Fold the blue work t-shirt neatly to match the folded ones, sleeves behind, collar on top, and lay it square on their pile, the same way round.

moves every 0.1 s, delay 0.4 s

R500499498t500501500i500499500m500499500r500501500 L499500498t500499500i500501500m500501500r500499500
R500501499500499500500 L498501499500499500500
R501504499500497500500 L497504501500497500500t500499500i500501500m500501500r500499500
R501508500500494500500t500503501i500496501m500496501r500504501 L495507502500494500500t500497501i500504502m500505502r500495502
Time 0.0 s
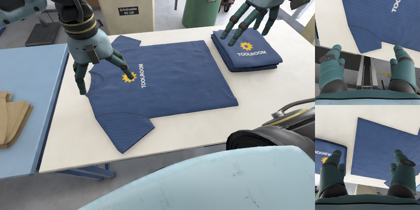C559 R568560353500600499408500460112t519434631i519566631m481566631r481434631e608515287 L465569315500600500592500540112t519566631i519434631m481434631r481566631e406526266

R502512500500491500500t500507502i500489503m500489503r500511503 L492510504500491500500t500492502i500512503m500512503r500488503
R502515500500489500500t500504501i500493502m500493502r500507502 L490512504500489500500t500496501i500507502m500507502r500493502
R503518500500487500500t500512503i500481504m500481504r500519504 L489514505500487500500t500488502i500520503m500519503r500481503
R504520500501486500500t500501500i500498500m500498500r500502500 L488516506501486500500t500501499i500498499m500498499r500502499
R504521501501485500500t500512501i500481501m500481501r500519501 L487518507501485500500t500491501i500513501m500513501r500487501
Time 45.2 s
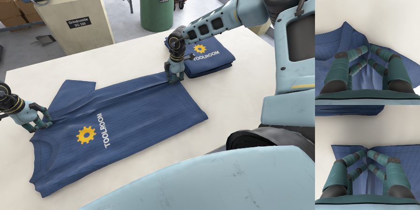C559 R521627365500600500540500408002t519489629i519507628m481509629r481492629e566525324 L385627306500600500460500592001t519511629i519494628m481492629r481508629e379548233

R505484490 L504483490
R506483488 L505483489499500500500
R506483487499500499500 L505483487
R507482485 L506482486498500499500
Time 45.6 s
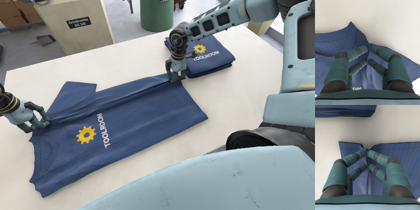C559 R521623363500600501540501408002t519489629i519507628m481509629r481492629e569522323 L386623304500600501460499592001t519511629i519494628m481492629r481508629e378546230

R507482484498500499500 L507482485
R508481483e515493491 L507481483498500499500
R509481482498500499500 L507481482
R510480482498500499500 L508480481498500499500
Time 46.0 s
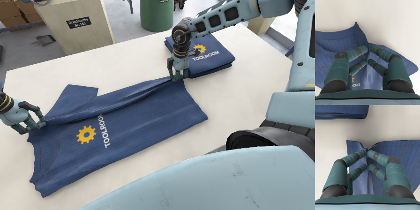C559 R523617359500600500540500408002t519489629i519507628m481509629r481492629e573517319 L387617301500600500460500592001t519511629i519494628m481492629r481508629e377545226

R510480481497500499500 L508480480498500499500
R509480480 L509480480498500499500
R509480480497500499500 L508480479497500499500
R509480480 L509480479
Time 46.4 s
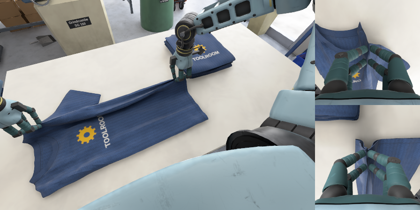C559 R525612355501600499540499408002t519489629i519507628m481509629r481492629e577515317 L389612296501600499460501592001t519511629i519494628m481492629r481508629e377544222

R510481480498500499500t499523486i500467475 L509480479
R509481480498500499500 L509481480498500499500
R509481480 L508480480
R509481480498500499500 L508480481498500499500
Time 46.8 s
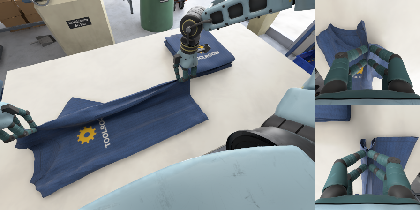C559 R528606349501600497540497408002t519489629i519507629m481509629r481492629e582512313 L392606290502600497460503592001t519511629i519494628m481492629r481508629e376543217

R509480480 L508480480
R510479480 L509480479
R510479479 L510479478
R510478477499500499500 L510478477498501499500
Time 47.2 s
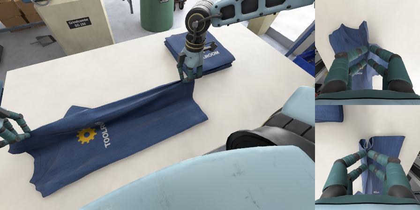C559 R531600343502600495540494408002t519490629i519507629m481509629r481492629e587510308 L394599284502600495460505591001t519511629i519494628m481492629r481508629e376542212

R511478476498500499500 L510477477
R510477476 L510477477
R511477476 L511477476
R510477477e518507483 L511477476
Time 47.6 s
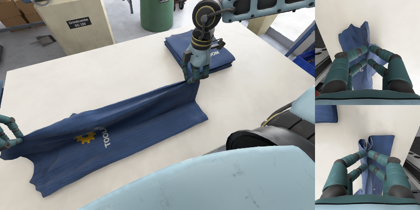C559 R533593337503600494540494409002t519490629i519507629m481509629r481492629e593509303 L397593278503600494460506591001t519511629i519494628m481492629r481508629e377542206

R511478477 L510478476498500500500
R510479477499500499500 L510478478
R510480478 L509480479
R509481480498500499500 L509481480499500499500
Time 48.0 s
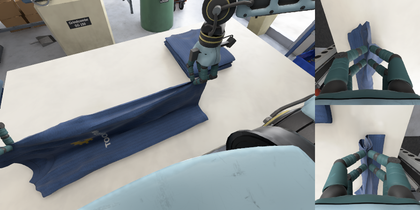C559 R536586330503600493540492409002t519490629i519507629m481509629r481492629e599510297 L400586271503600493461508592001t519511629i519494628m481492629r481508629e377542201

R508482481 L508482481
R508484483 L507484483
R507486485 L506486485
R506489488 L505489488499500500500
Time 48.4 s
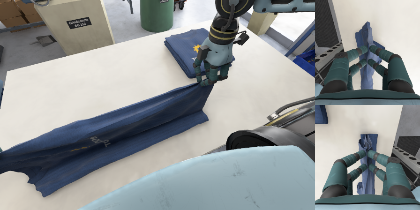C559 R540579323504600493540492409002t519490629i519507629m481509629r481492629e604512291 L403579264503600492461509591001t519511629i519494628m481492629r481508629e378542197

R505492491 L505491490
R503495494
R502497496
hold
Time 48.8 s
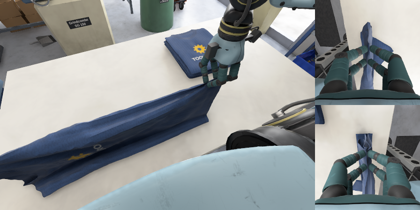C559 R542574318504600492540491409002t519490629i519507629m481509629r481492629e608514287 L405574258504600492460509591001t519511629i519494628m481492629r481508629e379543194

hold
hold
hold
hold
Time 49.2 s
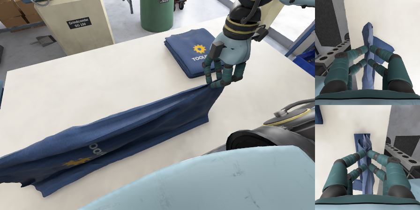C559 R543572315504600491540490409002t519490629i519507629m481509629r481492629e609515285 L406572256504600491460510591001t519511629i519494628m481492629r481508629e379543193

hold
L501499499
hold
hold
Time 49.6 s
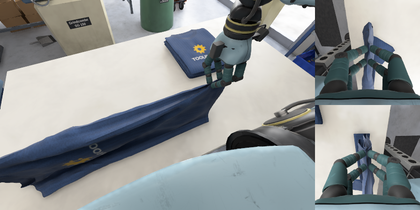C559 R543572315504600491540490409002t519490629i519507629m481509629r481492629e609515285 L406572256504600491460510591001t519511629i519494628m481492629r481508629e379542193

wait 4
R500500499500499500500e504517511
Re507535520
Re507546526
Re505545524
Re502537519
Re500530515
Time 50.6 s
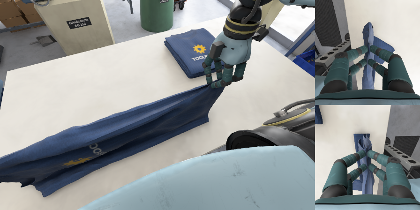C559 R543572315504600491540490409002t519490629i519507629m481509629r481492629e609516286 L406572256504600491460510591001t519511629i519494628m481492629r481508629e379542194

Re499522511
Re498517509
hold
Re498511506
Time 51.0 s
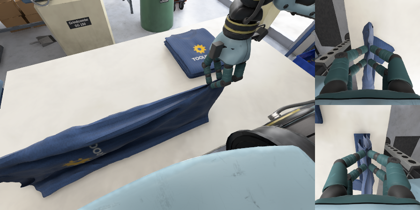C559 R543572315504600491541490409002t519490629i519507629m481509629r481492629e611530293 L406571256504600491460510591001t519511629i519494628m481492629r481508629e379542193

hold
Re499510505
hold
Re499507504
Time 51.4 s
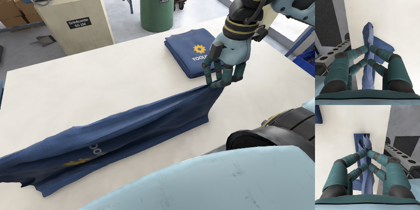C559 R543572315504600491540490409002t519490629i519507629m481509629r481492629e611536297 L406572256504600491460510591001t519511629i519494628m481492629r481508629e379542193

hold
hold
hold
R500499499
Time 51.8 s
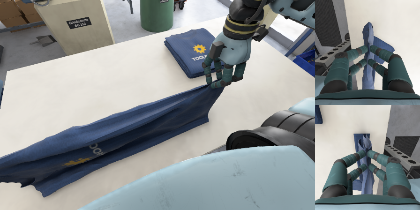C559 R543572315504600491540490409002t519490629i519507629m481509629r481492629e610539298 L406571256504600491460510591001t519511629i519494628m481492629r481508629e379542193

hold
hold
hold
R500501501499500500500 L500501501499500500500
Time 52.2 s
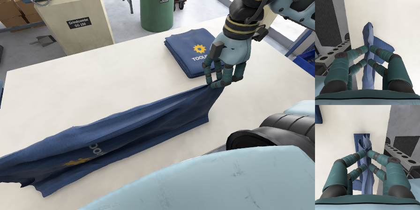C559 R543572315504600491540490409002t519490629i519507629m481509629r481492629e610540298 L406571256504600491460510591001t519511629i519494628m481492629r481508629e379542193

R499502503 L499502503499500499500
R498504506498500499500 L498504506498500499500
R497505508497500499500t500523487 L497505508497500499500
R496506510496500498500 L496506509496500499500
R495507511496500498500 L495507510496500498500
R495507512496500498500 L495508511496500498500
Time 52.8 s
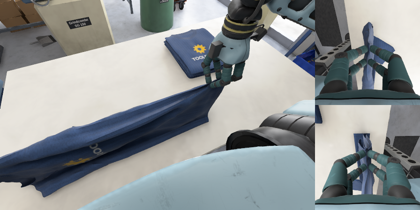C559 R543572316504599490540489409002t519490629i519507629m481509629r481492629e610540299 L406572257505599490460511591001t519511629i519494628m481492629r481508629e379542194

R495508512496500498500 L495508512496500498500
R495508511495500498500 L495508512495500498500t500477487e498492515
R495509511495500498500m500465474 L495508512495500498500e498492515
R495509511496500498500e490491510 L495508511496500498500m500534475e499495515
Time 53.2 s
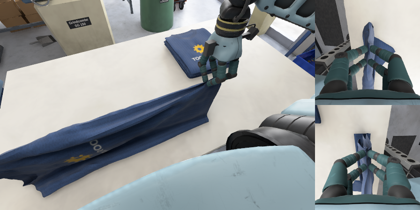C559 R541574319506599486540484410002t519490629i519507629m481509629r481492629e608538301 L405574260506599486461516591001t519511629i519494628m481492629r481508629e378541197

R496509511496500498500e490490509 L495509511496500499500e499497516
R496508511496500498500e490489509 L495509510496500499500e499497514
R496509511496500498500e489491509 L495510510496500498500
R495510511496500498500e488491510 L495510511496500498500
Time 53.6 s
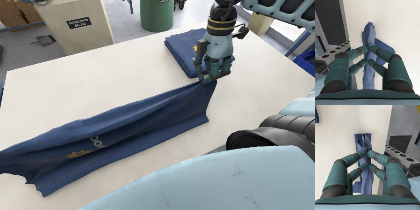C559 R539577323509597480539478411002t519490629i519507629m481510629r481492629e604536306 L403577264509598480461522589001t519511629i519494628m481492629r481508629e377539203

R495510511496500498500e487492510 L496511511495500498500
R495511511496500498500e487492510 L496511511495500498500
R496511511496500498500e486492510 L496512511495500498500
R496512511496500499500e487492509 L495512511496500498500
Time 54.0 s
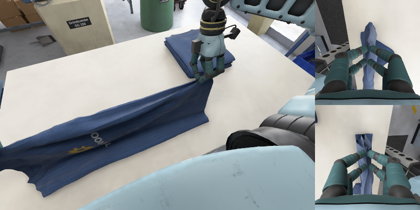C559 R538580327511596475539473412002t519490629i519507629m481510629r481492629e602533308 L401580267511596476462527588001t519511629i519494628m481492629r481508629e377539207

R496512511496500499500e485492510 L495512511497500499500
R495513511496500499500m500464474e484492510 L495513510497500499500
R495513511496500498500e482492511 L495513511496500499500
R495514512496500498500e481491511 L495514511496500498500
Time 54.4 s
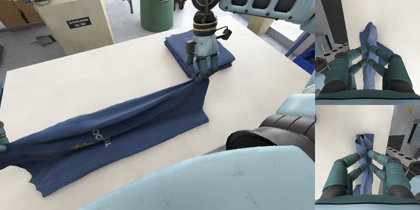C559 R536584330513595471538468413002t519490629i519507629m481510629r481492629e598531311 L400583271513594470462533587001t519511629i519494628m481492629r481508629e377538212

R495515512496500498500e480490510 L495515511496500498500
R496516512496500498500e479489510 L495516511496500498500
R496517511497500498500e477489510 L495518511496500498500
R496517511497500498500e476490510 L496518511496500499500
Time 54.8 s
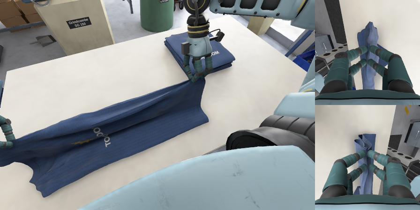C559 R535588334515593466537463415002t519490629i519507629m481510630r481492629e593528314 L398588275515593466463537585001t519511629i519494628m481492629r481508629e377538217

R495518512497500499500e474491510 L496518511497500499500
R495517512497500499500e474493510 L495518511497500499500
R495517512497500499500e475497510 L495518511497500499500
R496517512498500499500 L495518511497500499500
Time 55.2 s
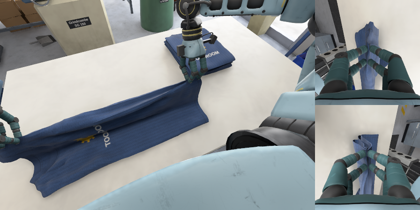C559 R533593338517591461536458417002t519490629i519508629m481510630r481493629e586525317 L397593278517591461464542583001t519511629i519494628m481492629r481508629e377539223

R495517511498500499500 L495517511498500499500
R496516511 L495516511
R496515511 L495515511
R495514511 L496514511
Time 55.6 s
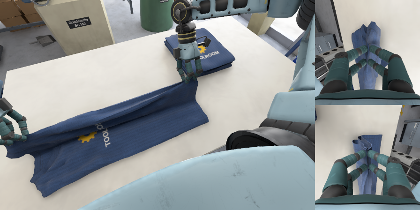C559 R531599342519589458536454419002t519490629i519508629m481510630r481493629e579523320 L395599282519589458464546581001t519511629i519494628m481492629r481507628e378540228

R495514511 L496513511502500501500
R495513511502500501500 L496513511503500502500
R496512511504500502500 L495512510504501502500
R496512511505500502500 L495512510505500502500
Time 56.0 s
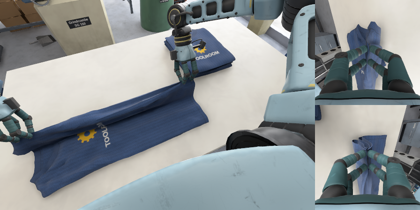C559 R530604345519588456535452420002t519490629i519508629m481510630r481493629e573525323 L393604286519588456465548581001t519511629i519494628m481491629r481507628e380542233

R496511510506500502500 L496511510506500503500
R495511510506500503500 L496511510506500503500
R496511510506500503500 L496511510505500502500
R496511510506500503500 L495510510
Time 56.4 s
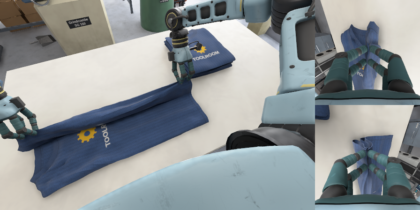C559 R528609350518589459536455418002t519490629i519508629m481510630r481493629e569527325 L392609290518590459464544582001t519511629i519494628m481491629r481507628e381544237

R496510511506500503500 L496510510502500501500
R496510510507500503500 L496510511502500501500
R496509510507500503500e495500501 L496510510
R496509509507500503500e495499501 L496510510
